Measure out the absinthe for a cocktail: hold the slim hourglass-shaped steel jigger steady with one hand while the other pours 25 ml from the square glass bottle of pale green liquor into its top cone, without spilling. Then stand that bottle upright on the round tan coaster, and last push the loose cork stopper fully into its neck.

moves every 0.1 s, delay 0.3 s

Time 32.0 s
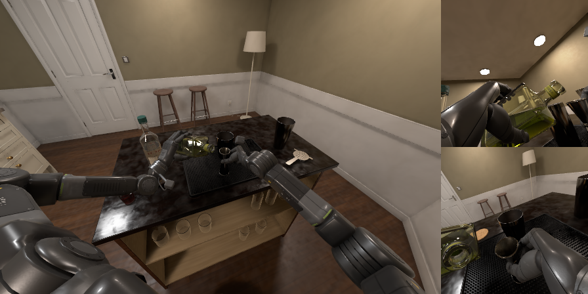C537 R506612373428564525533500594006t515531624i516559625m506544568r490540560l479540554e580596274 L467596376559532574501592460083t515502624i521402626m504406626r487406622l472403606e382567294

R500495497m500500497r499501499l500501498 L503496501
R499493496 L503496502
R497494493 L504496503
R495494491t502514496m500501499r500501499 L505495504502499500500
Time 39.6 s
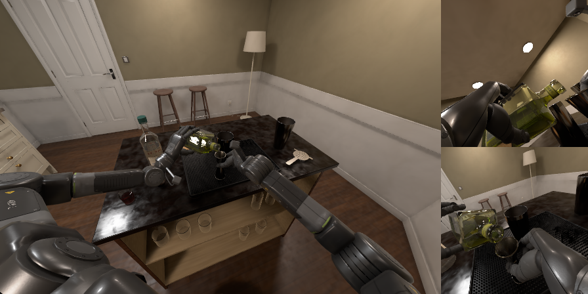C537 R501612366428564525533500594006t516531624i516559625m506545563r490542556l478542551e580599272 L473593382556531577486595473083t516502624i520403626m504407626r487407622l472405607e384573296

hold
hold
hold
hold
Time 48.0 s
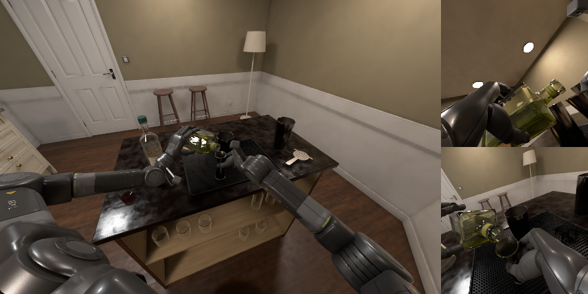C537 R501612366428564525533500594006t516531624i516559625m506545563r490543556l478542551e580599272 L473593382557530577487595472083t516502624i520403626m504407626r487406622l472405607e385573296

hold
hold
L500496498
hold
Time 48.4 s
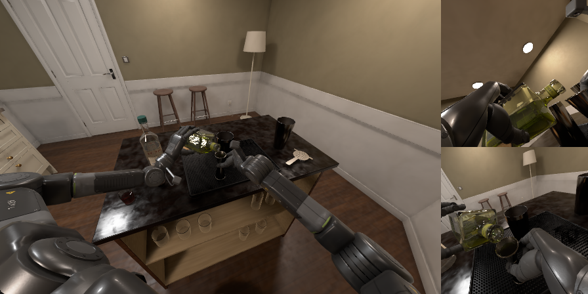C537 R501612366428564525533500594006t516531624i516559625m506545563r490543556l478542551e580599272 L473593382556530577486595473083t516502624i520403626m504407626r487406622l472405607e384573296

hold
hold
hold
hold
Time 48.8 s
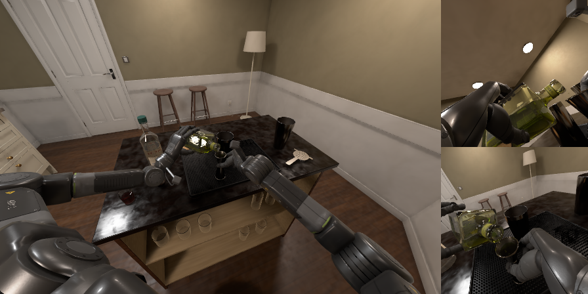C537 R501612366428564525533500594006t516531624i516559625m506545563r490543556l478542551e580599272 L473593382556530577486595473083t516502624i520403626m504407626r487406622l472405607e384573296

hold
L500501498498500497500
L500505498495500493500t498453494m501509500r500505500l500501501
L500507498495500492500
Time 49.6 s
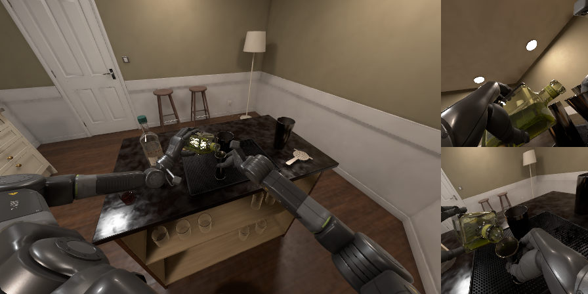C537 R501612366428564525533500594006t516531624i516559625m506545563r490543556l478542551e580599272 L473596382559530575494594467083t515502624i520403626m504407626r487407622l472405607e385575296

L500496498501500500500
hold
hold
hold
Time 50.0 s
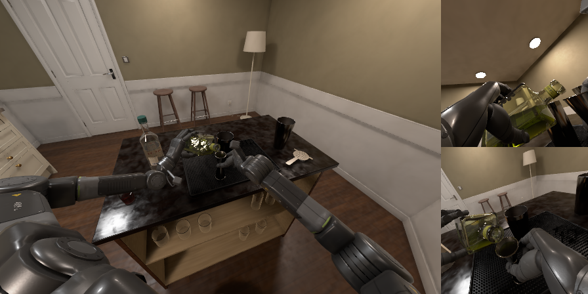C537 R501612366428564525533500594006t516531624i516559625m506545563r490543556l478542551e580599272 L473598382560531574496593464083t515502624i520403626m504407626r487406622l472405607e385576296

hold
hold
hold
hold
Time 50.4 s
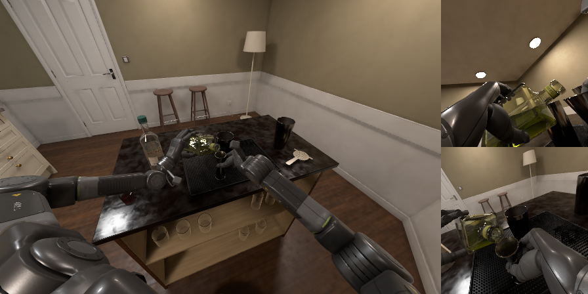C537 R501612366428564525533500594006t516531624i516559625m506545563r490543556l478542551e580599272 L473598382560531574497593463083t515502624i520403626m504407626r487406622l472405607e385576296

hold
hold
hold
hold
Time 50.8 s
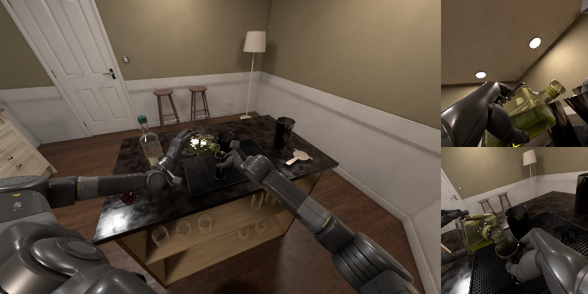C537 R501612366428564525533500594006t516531624i516559625m506545563r490543556l478542551e580599272 L473598382560531574497593463083t515502624i520403626m504407626r487406622l472405607e385576296

L500496498500500499500
L500497498499500497500
L499498498497500495500
Ri502486495 L499499499495500493500
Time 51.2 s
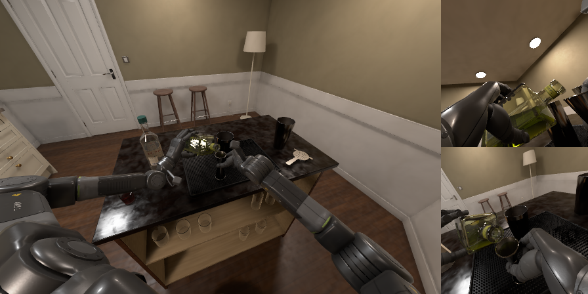C537 R501612366428564525533500594006t516531624i516559625m506545563r490543556l478542551e580599272 L473598382560531574497593463083t515502624i520403626m504407626r487406622l472405607e385576296

Rt500506498i501495498m500500502r500499502l500499501 L498499500492500490500
Rt500490500i500512500m500499505r500496504l501498505 L497500501490499488500
Rt499480500i499524500m500497508r500498508l501498507 L496501503490498487500
Rt499478500i499526500m500499508r500499507l501499506 L495500505491497486500
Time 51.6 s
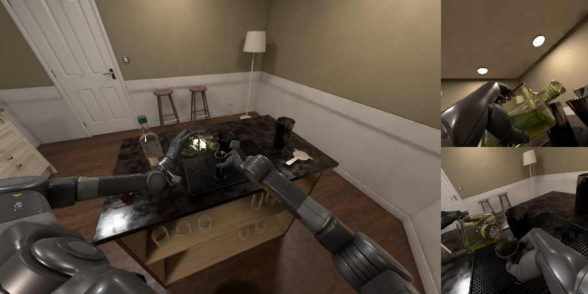C537 R501612366428564525533500594006t516531624i516559625m506545563r490543556l478542551e580599272 L472598382563531571504590457083t515502624i520403626m504407626r487406622l472405607e385576296

Rt499486500i499516500 L494500507493495485500t501453495r500506501l499502501
Ri500505500m500501504r500500502l500500502 L493499509494493485500
Rt500499500 L492498513496491486500
Rr500500501 L490497515498489486500e510515506
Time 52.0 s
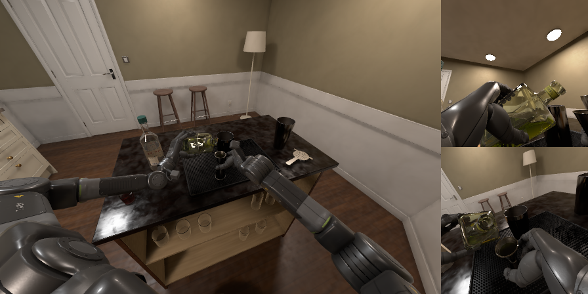C537 R501612366428564525533500594036t515512624i515583625m506543572r490540564l479539558e580599272 L471600384566529569522580444082t514502624i520403626m504407626r487406622l472405607e386579296

L490497517499488486500
L490497517499487486500t503453494r500505500
R502497497 L490496518499487486500
R504495496 L490496517499487486500
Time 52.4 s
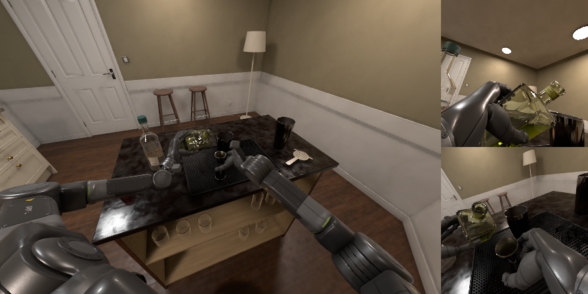C537 R501612366428564525533500594040t515509624i515585625m506544574r490540566l479539559e580599272 L467601391562521576545570444083t513502624i520403626m503407626r486406623l471404607e390585298

R507492496 L490496517499487486500
R510490495 L490496517499487486500
R514486494 L490495518499487486500
R518482492 L490496518498487486500t505453495l499502501
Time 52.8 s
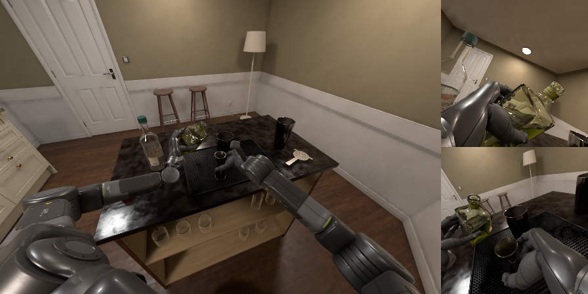C537 R502612366428564525533500594040t515509624i515585625m506544574r490540566l479539559e581599272 L462601399551512585567556452082t513502624i520403626m503406626r486406622l471404607e396594300

R520478491 L491496518498487486500
R523474490 L491496518499487486500t507453495r501506501
R525469489 L491495518499487486500
R527465488 L490495518499487486500
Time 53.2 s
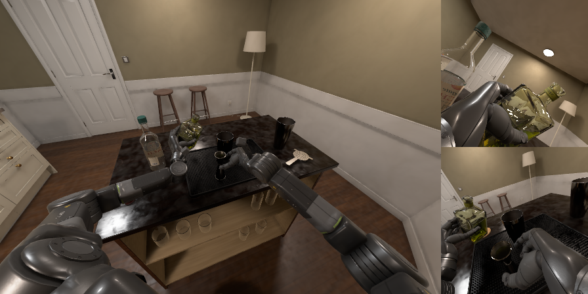C537 R508606364428564525533500594040t515509624i515585625m506544574r490540566l479539559e587596270 L457600407536506593585540464082t512502624i520402626m503406626r486406622l471403606e405601304

R528461488e520483497 L490495517499487486500
R527460489e518483497 L491497516499487486500
R523464490 L493499514499489488500
R520469491 L494501512499491490500t508453494r501505500e522500512
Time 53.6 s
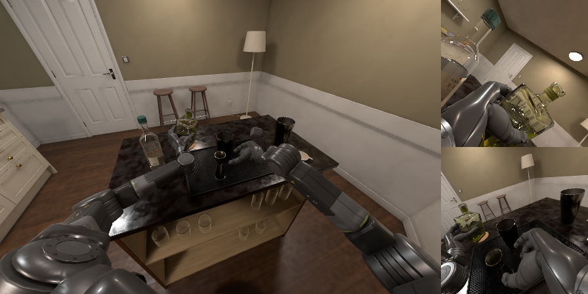C537 R518594360428564525533500594040t515509624i515585625m506544574r490540566l479539559e596590268 L452600416519504598596521480082t512501624i520402626m503406626r486405622l471403606e416606308

R514478493 L495504509500493492500e517499509
R509484495 L496506505500495494500
R504492496 L499508502
L500507499
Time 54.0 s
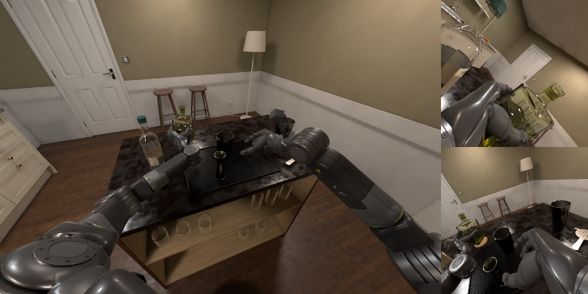C537 R526581357428564525533500594040t515509624i515585625m506544574r490540566l479539559e601584267 L448602422505504600600504494082t512501624i520402625m503405626r486405622l471403606e424607313

L501505498501500500500
R501498498 L500502498t508454494i500514502m501511499r501507501
hold
hold
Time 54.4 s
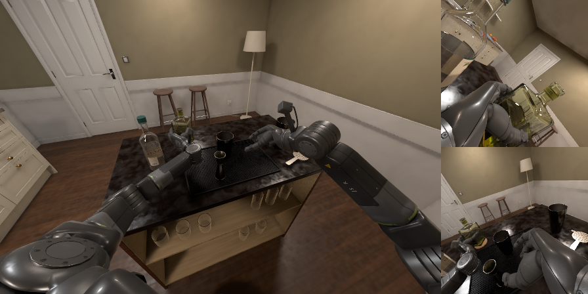C537 R528578356428564525533500594040t515509624i515585625m506544574r490540566l479539559e602583267 L447606424502505600600501498082t513501624i520401625m503405626r486405622l471403606e427608313

L501496497
hold
hold
hold
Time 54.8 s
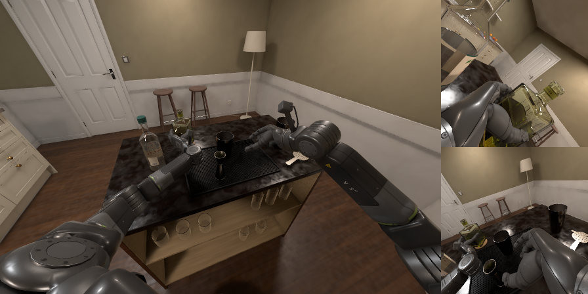C537 R528578357428564525533500594040t515509624i515585625m506544574r490540566l479539559e602583267 L447607424502505600600501498082t514500624i520401625m503405626r486405622l471403606e427608313

hold
L502497499
L502499500
L503501500r501506501l500504501
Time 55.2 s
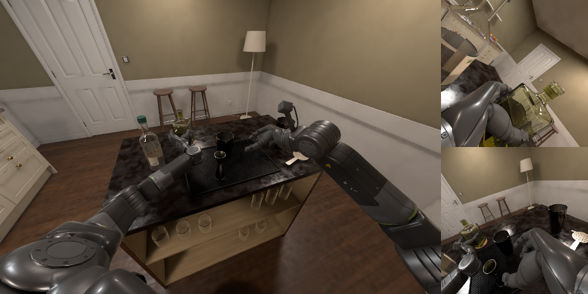C537 R528578357428564525533500594040t515509624i515585625m506544574r490540566l479539559e602583267 L447607424502505600600501498082t514500624i520401625m503405626r486405622l471403606e427608313

L502501499
L502501498l500502501
L501502498r500505500l500503502
L500503498
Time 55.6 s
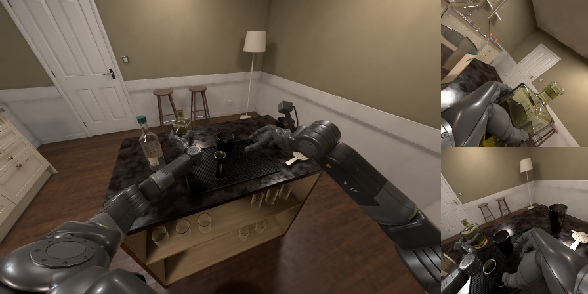C537 R528578357428564525533500594040t515509624i515585625m506544574r490540566l479539559e602583267 L448609424502505600600501498082t514500624i520401625m503405626r486405622l471403606e428608313

L500504499500500499500m500512500l500502501
L500496499500500499500
hold
Lt506455494r500506501l500504502
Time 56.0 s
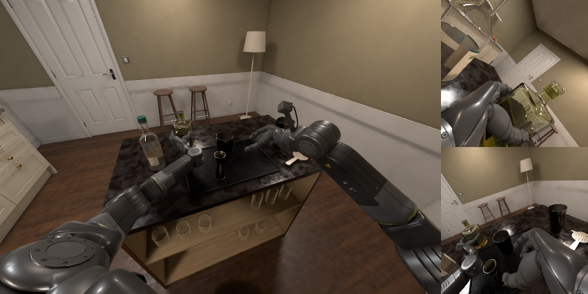C537 R528578357428564525533500594040t515509624i515585625m506544574r490540566l479539559e602583268 L448610425502504600600501498082t515500624i520401625m504405626r487405622l471403606e428609313

hold
hold
hold
L501496498501500500500
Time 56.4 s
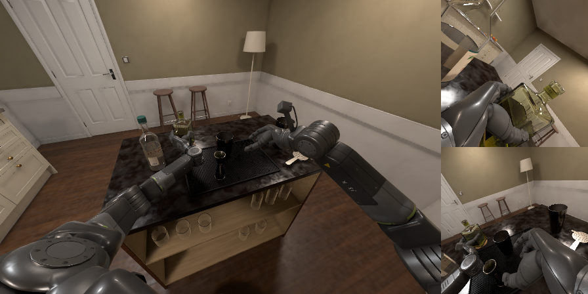C537 R527578357428564525533500594040t515509624i515585625m506544574r490540566l479539559e602583268 L447609425502505600600501498082t515500624i520401625m503405626r487404622l471403606e428609313

hold
hold
hold
L501496498501500500500
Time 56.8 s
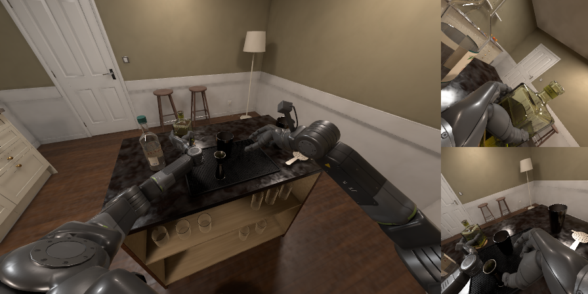C537 R528578357428564525533500594040t515509624i515585625m506544574r490540566l479539559e602583268 L448609425502504600600501498082t515500624i520401625m503405626r487404622l471403606e428609313

hold
hold
L500496498
L500498498500500500500t505464498i501511502m501509500r500504500
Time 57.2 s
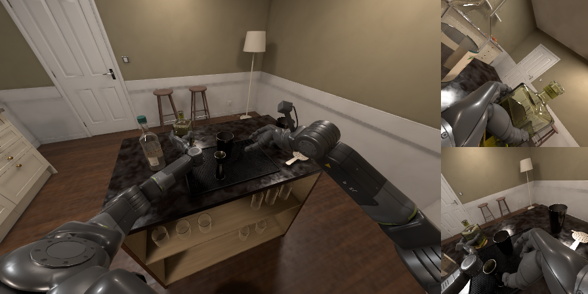C537 R528578357428564525533500594040t515509624i515585625m506544574r490540566l479539559e602583267 L448609425502504600600502498082t515500624i520401625m503405626r486405622l471403606e428609313

Lt502486501i500504501m500504500r500502500l500501501
Lt500501500i500499500m500499500r500499500l500499500
hold
Lt501500500i500498500m500498500r500498500l500498499
